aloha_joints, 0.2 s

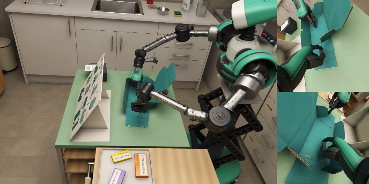R joints 84 27 -96 65 109 -54 -52, 566 -65 819, -3 -11 -99, 16 98 -11, 0, tips 33 78 95, 28 110 122, 5 40 64, -9 37 59, -22 37 55. L joints 54 45 -47 84 77 -81 -47, 527 239 852, -7 24 -97, -30 92 25, 0, tips 33 -78 95, 29 -110 121, 5 -40 64, -10 -38 58, -22 -38 55. Torso joints 256. Base. Camera 572 1133 1683, -1 -80 -60, -99 -5 9
[0.951, 0.788, -0.814, 1.459, 1.345, -1.412, -0.818, 0.00, 0.033, -0.078, 0.095, 0.029, -0.110, 0.121, 0.005, -0.040, 0.064, -0.010, -0.038, 0.058, -0.022, -0.038, 0.055, 1.458, 0.468, -1.669, 1.134, 1.908, -0.944, -0.911, 0.00, 0.033, 0.078, 0.095, 0.028, 0.110, 0.122, 0.005, 0.040, 0.064, -0.009, 0.037, 0.059, -0.022, 0.037, 0.055, 0.256, 0.000, 0.000, 0.000]

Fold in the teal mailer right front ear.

[1.007, 0.739, -0.807, 1.272, 1.322, -1.399, -0.844, 0.00, 0.033, -0.079, 0.094, 0.029, -0.111, 0.121, 0.005, -0.040, 0.064, -0.010, -0.038, 0.058, -0.022, -0.038, 0.055, 1.460, 0.453, -1.684, 1.122, 1.894, -0.947, -0.897, 0.00, 0.033, 0.078, 0.095, 0.028, 0.111, 0.121, 0.005, 0.040, 0.064, -0.009, 0.037, 0.059, -0.022, 0.037, 0.054, 0.256, 0.000, 0.000, 0.000]
